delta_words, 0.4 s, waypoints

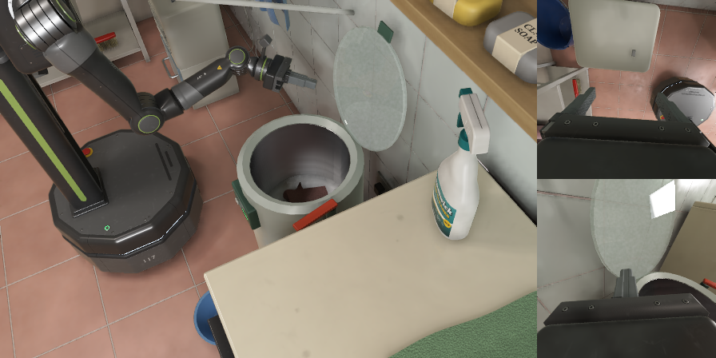R -12 984 1041, 92 24 -30, -24 -24 -94, 0. L -596 927 1792, 0 100 0, 39 0 -92, 110. Camera 1696, -10 80 59, 99 13 0

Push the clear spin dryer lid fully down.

R right 38 up 3 away 69 tipnear 10 ccw 3 tipright 22 open 1 L right 0 tipaway 0
